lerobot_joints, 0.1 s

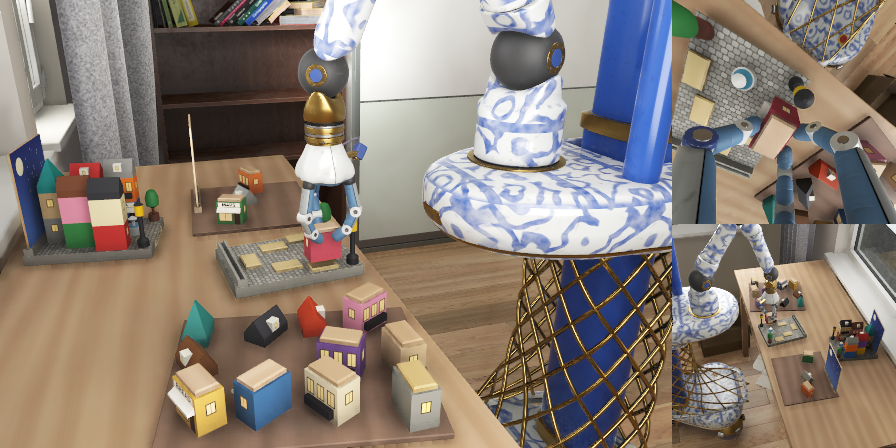R joints -23 31 -26 132 34 23 -128, 393 -4 87, 0 0 -100, -9 100 0, 32, tips 0 -35 146, 15 10 145, -15 10 145. Torso joints 531. Base. Camera 617 835 447, -26 -89 -37, -96 28 -1
{"j1.pos": -22.7, "j2.pos": 30.7, "j3.pos": -26.0, "j4.pos": 132.5, "j5.pos": 34.3, "j6.pos": 23.2, "j7.pos": -127.6, "grip.pos": 22, "thumb_x.pos": 0.0, "thumb_y.pos": -35.4, "thumb_z.pos": 146.0, "index_x.pos": 15.1, "index_y.pos": 10.2, "index_z.pos": 145.5, "middle_x.pos": -15.3, "middle_y.pos": 9.8, "middle_z.pos": 144.7, "t1.pos": 531.0, "forward.pos": 0.0, "left.pos": 0.0, "turn_left.pos": 0.0}

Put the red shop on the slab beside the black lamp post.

{"j1.pos": -23.4, "j2.pos": 31.5, "j3.pos": -26.4, "j4.pos": 131.8, "j5.pos": 33.7, "j6.pos": 23.7, "j7.pos": -127.1, "grip.pos": 12, "thumb_x.pos": 0.0, "thumb_y.pos": -21.5, "thumb_z.pos": 141.5, "index_x.pos": 12.4, "index_y.pos": 2.4, "index_z.pos": 142.7, "middle_x.pos": -13.1, "middle_y.pos": 1.4, "middle_z.pos": 141.9, "t1.pos": 531.0, "forward.pos": 0.2, "left.pos": 0.0, "turn_left.pos": 0.0}
